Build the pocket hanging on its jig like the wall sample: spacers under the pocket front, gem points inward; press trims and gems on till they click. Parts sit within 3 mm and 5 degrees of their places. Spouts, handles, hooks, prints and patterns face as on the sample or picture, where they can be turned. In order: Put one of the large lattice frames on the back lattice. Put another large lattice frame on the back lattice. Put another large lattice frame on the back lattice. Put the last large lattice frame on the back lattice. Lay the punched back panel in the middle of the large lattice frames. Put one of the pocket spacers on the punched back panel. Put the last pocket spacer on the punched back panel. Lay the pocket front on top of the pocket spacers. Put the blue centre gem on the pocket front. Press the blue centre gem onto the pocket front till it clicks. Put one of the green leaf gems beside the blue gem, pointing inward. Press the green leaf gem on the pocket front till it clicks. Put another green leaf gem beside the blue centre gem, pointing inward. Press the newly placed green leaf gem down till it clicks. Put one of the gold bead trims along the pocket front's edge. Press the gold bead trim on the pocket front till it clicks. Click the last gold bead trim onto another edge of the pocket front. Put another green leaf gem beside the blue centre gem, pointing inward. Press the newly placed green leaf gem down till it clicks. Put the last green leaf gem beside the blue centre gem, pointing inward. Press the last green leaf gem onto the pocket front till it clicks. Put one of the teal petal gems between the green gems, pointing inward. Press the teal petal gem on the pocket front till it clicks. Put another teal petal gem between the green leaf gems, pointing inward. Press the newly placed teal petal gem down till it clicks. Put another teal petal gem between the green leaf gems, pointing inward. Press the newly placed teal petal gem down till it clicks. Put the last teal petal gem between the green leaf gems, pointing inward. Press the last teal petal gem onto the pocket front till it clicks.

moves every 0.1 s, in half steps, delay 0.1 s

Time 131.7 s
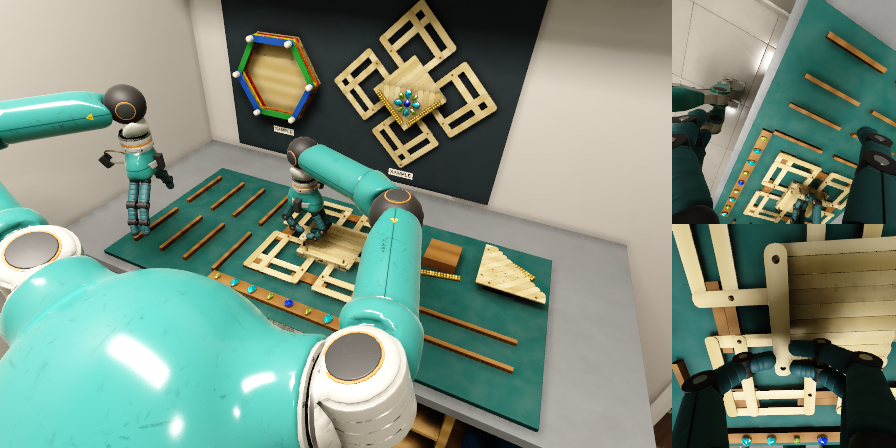C537 R486665452502600502591499459012t500483629i512512631m488513630e529602390 L405631434500600500502500600126t500588638i512414639m488413639e340578398

R500506503
R499508501
R500512500
R500512500
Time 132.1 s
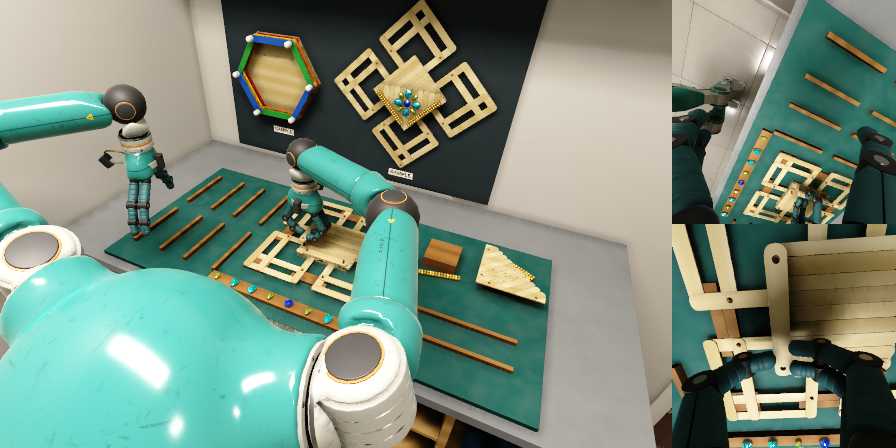C537 R486666453502600501591499459012t500483629i512512631m488513630e528603391 L405631434500600500502500600126t500588638i512414639m488413639e340578398

R501510501i500495497m500498500
R500510500
R500512500499500499500
R500510500
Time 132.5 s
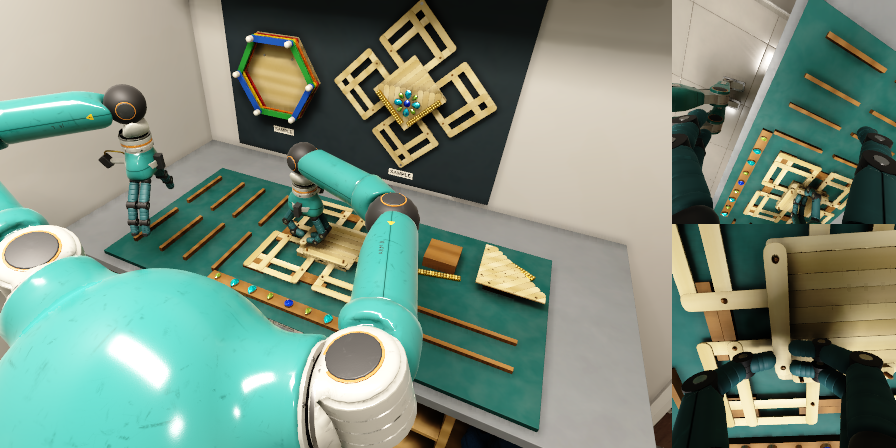C537 R486669453502600501591499459012t500483630i512512631m488513631e528604391 L405631434500600500502500600126t500588638i512414639m488413639e340578398

R500510500
R500510500
R500508500
hold
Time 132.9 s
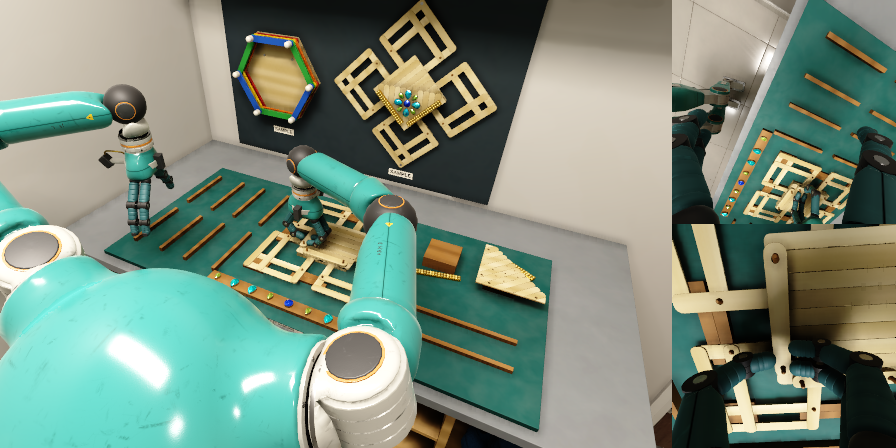C537 R486671453503600501591498459012t500483630i512512631m488513631e527606391 L405631433500600500502500600126t500588638i512414639m488413639e340578398

R500504500
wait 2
R500502500
R500500500t500503499i500496498
Rt500501500i500499500m500499500
R500500500t500499500i500501500m500501500
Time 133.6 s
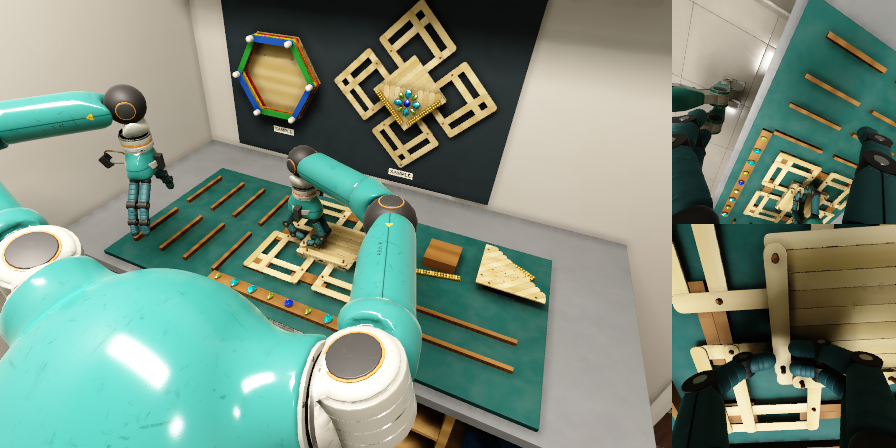C537 R486670453503600501591498459012t500483630i512512631m488513631e527606391 L405631434500600500502500600126t500588638i512414639m488413639e340578398

Rt500498500i500502500m500502500
R500500500t500496500i500504500m500504500
Rt500494500i500508500m500508500
Rt500496500
hold
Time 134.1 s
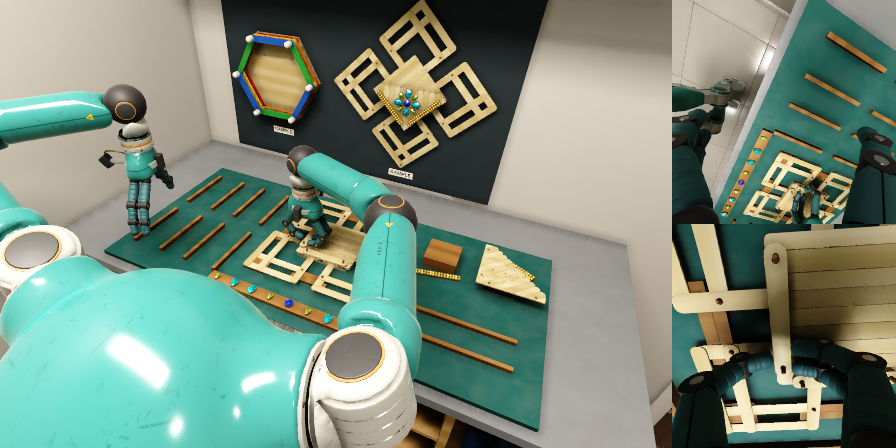C537 R486670453503600501591498459019t500480630i512516631m488516631e527606391 L405631434500600500502500600126t500588638i512414639m488413639e340578398

hold
hold
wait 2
R500492500
R500484500
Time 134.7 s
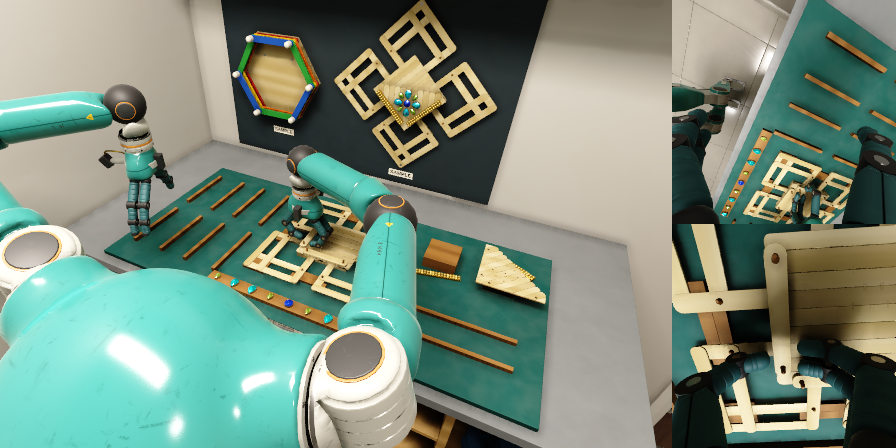C537 R486670453503600501591498459026t500478630i512521631m488521631e527606391 L405631434500600500502500600126t500588638i512414639m488413639e340578398

R500468500
R500456500e501470499
R500448500e501466499
R501450499e501472499
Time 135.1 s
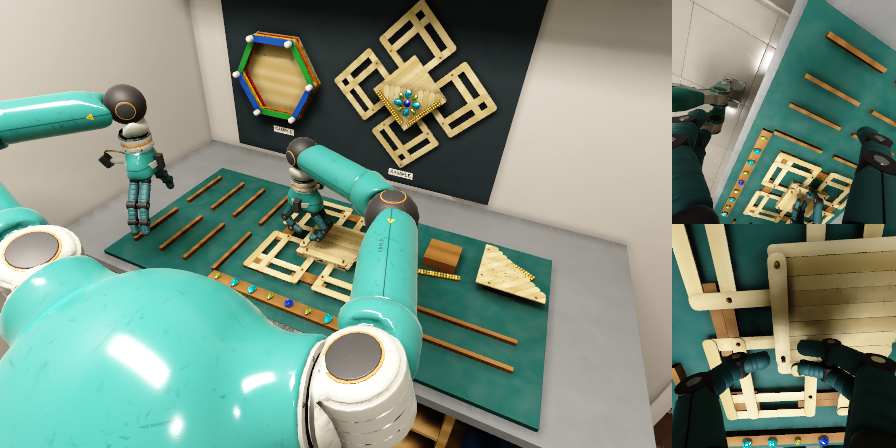C537 R486664453503600501591498459026t500478630i512521631m488521631e528602391 L405631434500600500502500600126t500588638i512414639m488413639e340578398

R500464500499500501500e500482497
R500478500
R499492499
hold
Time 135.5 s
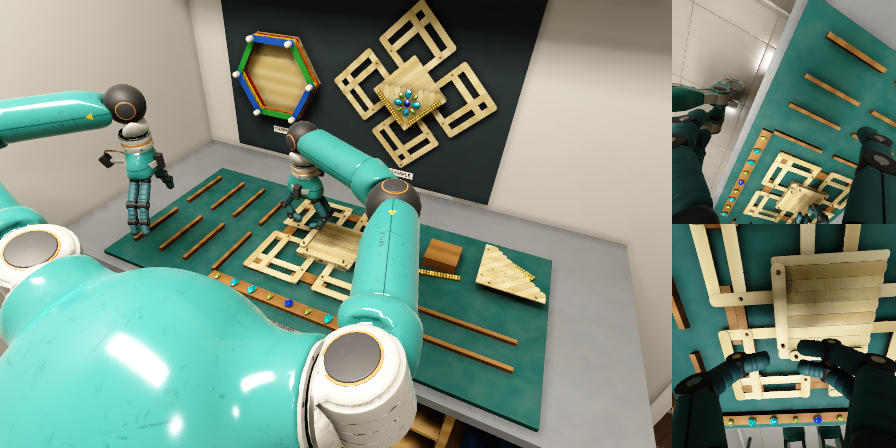C537 R486656453502600501591498459026t500478630i512521631m488521631e528597391 L405631434500600500502500600126t500588638i512414639m488413639e340578398

hold
hold
Rt500497502i500504502m500503502
Rt500479510i500522511m500522511
Rt500449509i500552511m500552511
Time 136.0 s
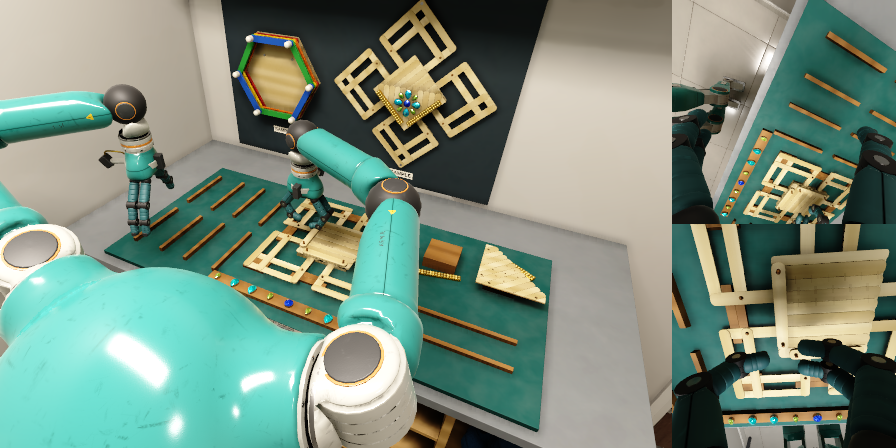C537 R486656452502600500591498459029t500476631i512522632m488522632e528597391 L405631434500600500502500600126t500588638i512414639m488413639e340578398

Rt500431497i500571498m500571498
Rt500439487i500562487m500562487
Rt500464485
hold
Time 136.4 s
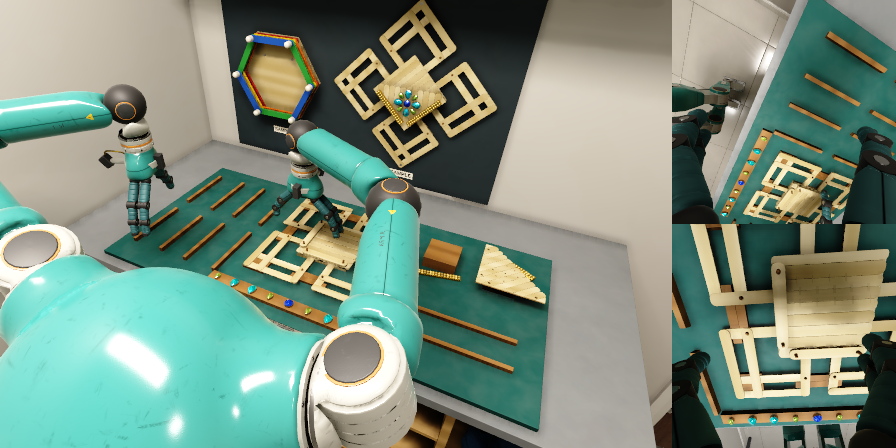C537 R486656453502600501591498459126t500406632i512594634m488593634e528597391 L405631434500600500502500600126t500588638i512414639m488413639e340578398

Rt500495496
hold
R500494500t500499499
R500484500
R507474498500492500500t500508508i500490506m500490506
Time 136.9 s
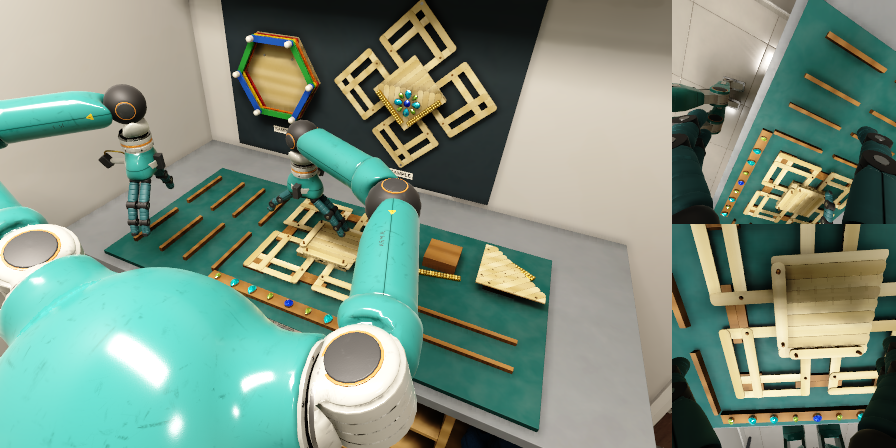C537 R486655452502600500591498459126t500398626i512602629m488601629e528597391 L405631434500600500502500600126t500588638i512414639m488413639e340578398

R523466494500476500500t500512510i500487508m500487508
R548470488501456499500t500512510i500487508m500487508
R578484480501436499500t500515511i500488508m500489508
R594498475500424500500t500513508i500488508m500488508e590498468
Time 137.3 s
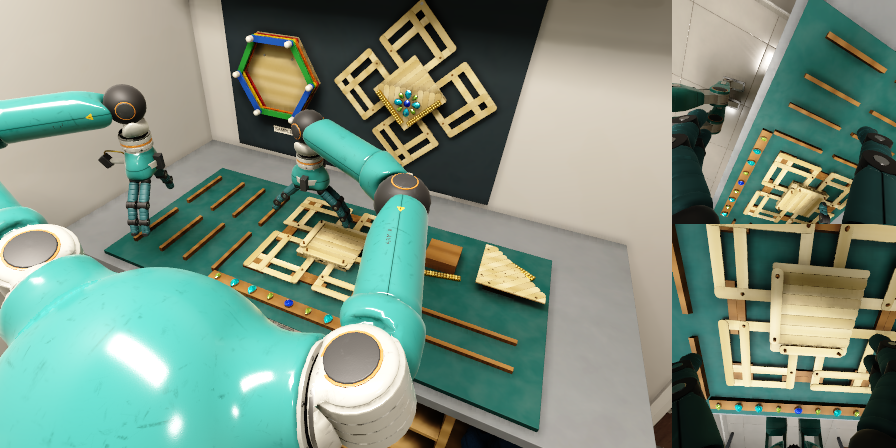C537 R491649451502600501597498476126t500408634i512591636m488590636e533594389 L405631434500600500502500600126t500588638i512414639m488413639e340578398

R594500475500420500500t500513508i500488508m500488508e586498463
R589500477500416500500t500512505i500488506m500487506e573502465
R582500479500416500500t500509504i500490504m500494503e565502462
R579500479501416499500i500496502m500495502
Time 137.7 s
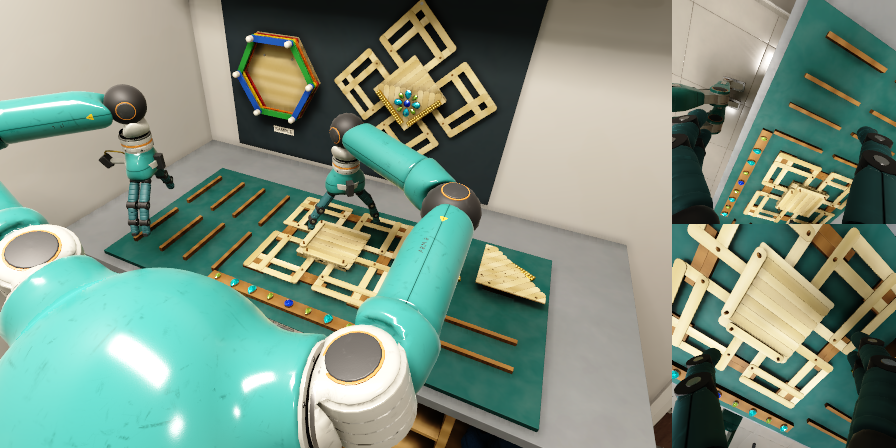C537 R511649446501600502594499534126t500422644i512578644m488577645e551594382 L405631433500600500502500600126t500588638i512414639m488413639e340578398

R575500481500416497500t500501500i500497501
R573502482499416499500t500495498i500495501m500494501
R572500481500416500500t500497500i500498500m500498500
R570500482501414499500t500503501i500499500m500498500
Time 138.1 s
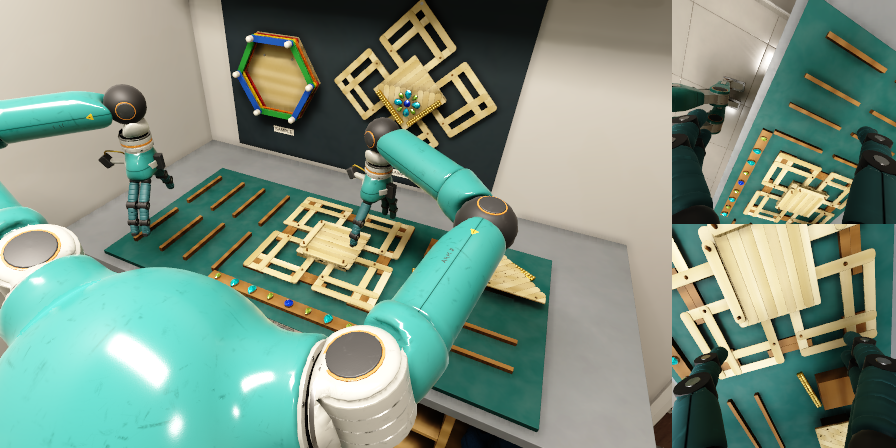C537 R528649442499600502555499583126t500427645i512572647m488572647e562595374 L405631434500600500502500600126t500588638i512414639m488413639e340578398

R570500482500414497500t500504501m500501500e532496470
R570500482500416497500i500501500e531492468
R570500482500416497500
R570500482500416497500
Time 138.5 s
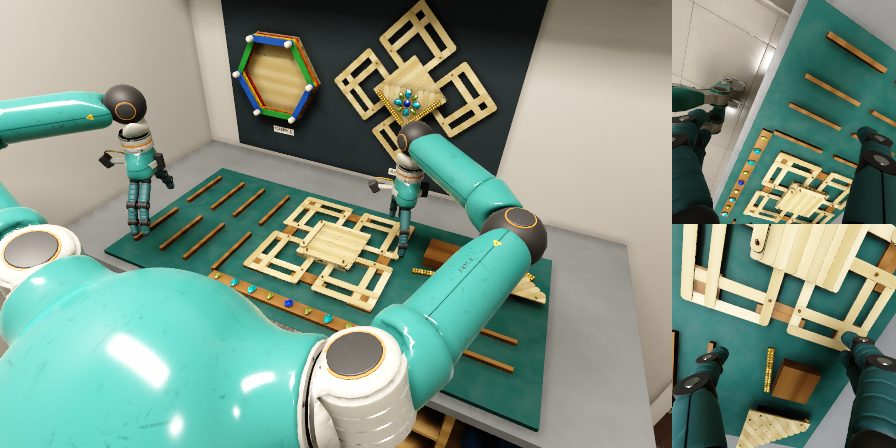C537 R543649438498600501495499600125t500428646i512571647m488571647e570595367 L405631434500600500502500600126t500588638i512414639m488413639e340578398

R572500483500416497500
R572500483500416497500
R573500482500414497500
R578500480500414497500
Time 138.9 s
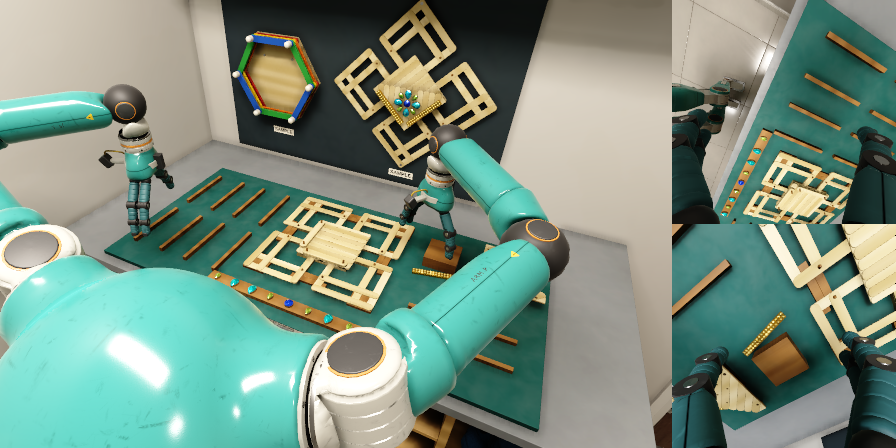C537 R559649434499600500437500578126t500428645i512571647m488571647e576596361 L405631434500600500502500600126t500588638i512414639m488413639e340578398

R579500479501416499500e519492471
R583500478501416499500
R590498476500416497500
R594502475501418496500
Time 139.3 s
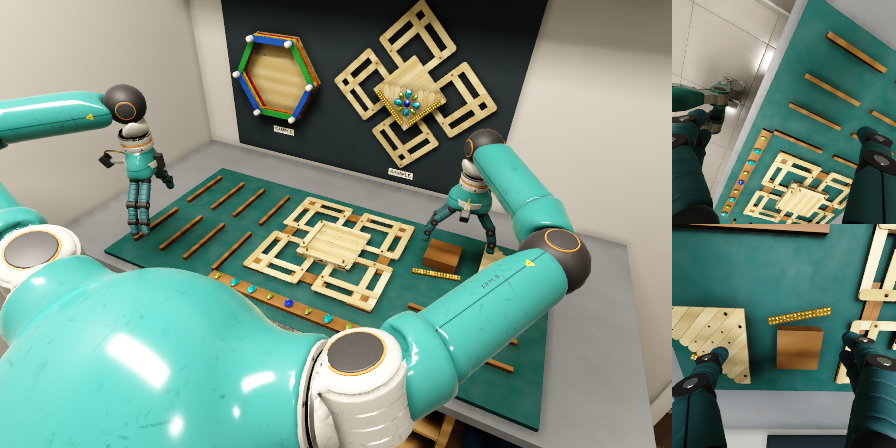C537 R574649430499600499406499533126t500428645i512571647m488571647e580595355 L405631434500600500502500600126t500588638i512414639m488413639e340578398

R596502476501426496500
R582512479500442497500
R555528486500462497500
R531534494500480497500
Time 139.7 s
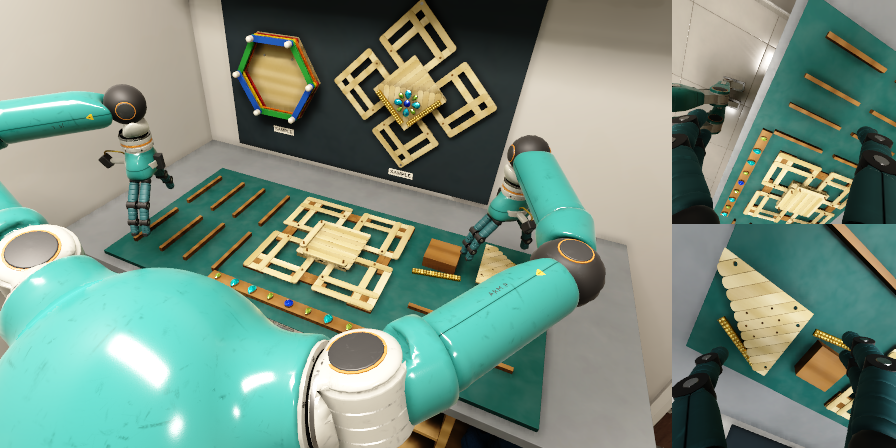C537 R594649425500600499403500477126t500428645i512571647m488571647e582596351 L405631433500600500502500600126t500588638i512414639m488413639e340578398

R514530497
R503520500
hold
hold
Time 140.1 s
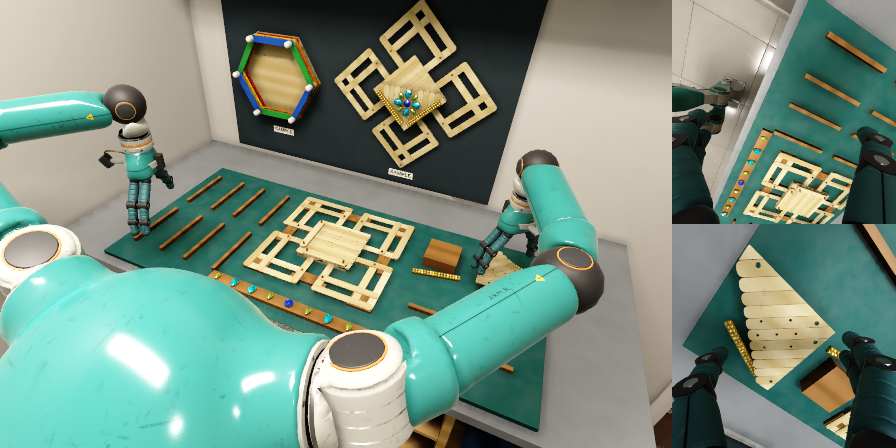C537 R600656423501600499407501464126t500428645i512571647m488571647e583599351 L405631434500600500502500600126t500588638i512414639m488413639e340578398

hold
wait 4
R500506497
R499514496
R497526492500500503500
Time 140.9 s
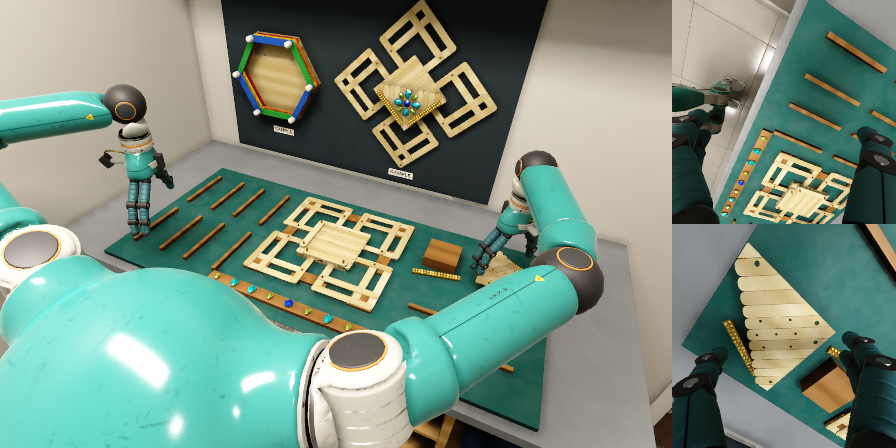C537 R600656423501600499407501464126t500428645i512571647m488571647e583599350 L405631434500600500502500600126t500588638i512414639m488413639e340578398

R497532489499502504500
R497532492e504506496
R499528496
R500520497
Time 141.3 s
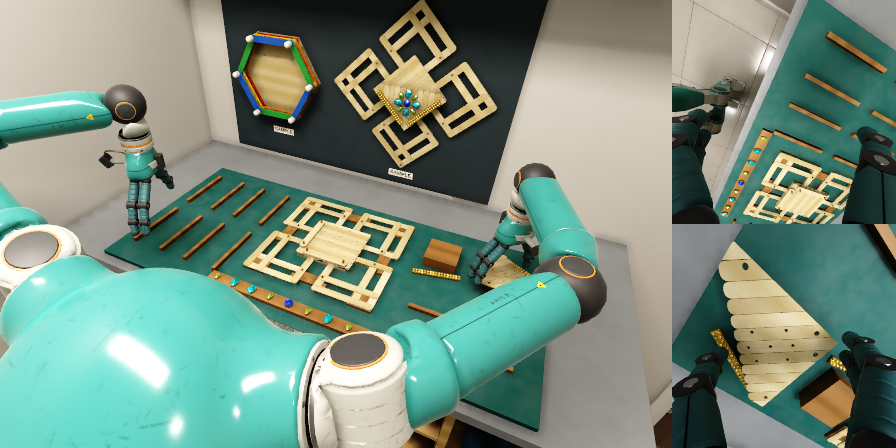C537 R599663421499600498406499465126t500428645i512571647m488571647e584601349 L405631433500600500502500600126t500588638i512414639m488413639e340578398

R500516500
hold
R500504500
hold
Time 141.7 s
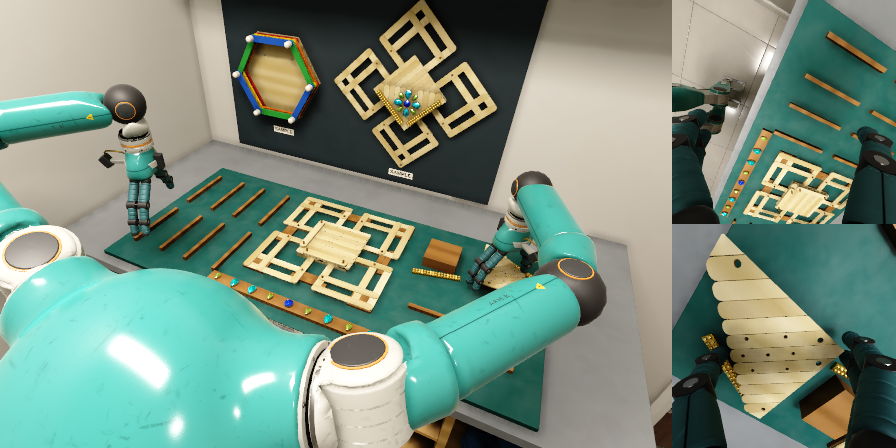C537 R599666421499600498406499465126t500428645i512571647m488571647e584603349 L405631433500600500502500600126t500588638i512414639m488413639e340578398

Rt500509500i500492500m500492500
Rt500512500i500488500m500488500
Rt500509500i500492500m500492500
Rt500501502i500502501m500503501
Rt500503503i500503502m500503502
